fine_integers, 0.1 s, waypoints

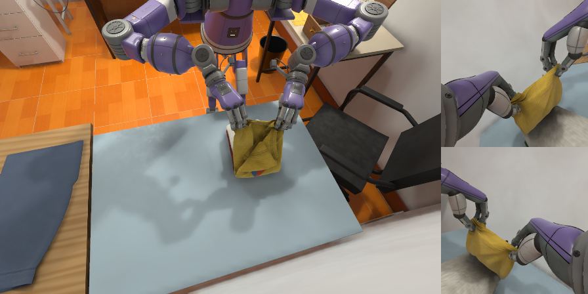R 581 -70 221, 44 27 -86, 83 26 50, 2, tips 15 40 124, 22 58 125, 4 57 125, -13 52 122. L 590 60 207, 45 -25 -86, -83 24 -50, 3, tips 16 -39 124, 21 -57 126, 4 -57 125, -13 -51 122. Base. Camera 949 -199 758, -47 9 -88, 13 99 4
58072,-6993,22059,16456,23172,7193,216,1543,4030,12367,2174,5773,12507,362,5721,12520,-1280,5220,12191,58983,6021,20734,-16689,22899,-7134,301,1567,-3909,12405,2088,-5719,12553,402,-5701,12488,-1253,-5073,12168,0,0,0

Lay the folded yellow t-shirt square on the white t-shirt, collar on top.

54975,-6866,20158,16333,23042,7370,0,1635,5038,12024,2103,5027,12230,427,5413,12326,-1281,5213,12192,56071,6158,19033,-16649,22906,-7117,0,1570,-4513,12213,2062,-5246,12342,412,-5521,12408,-1253,-5064,12169,-14,25,-2
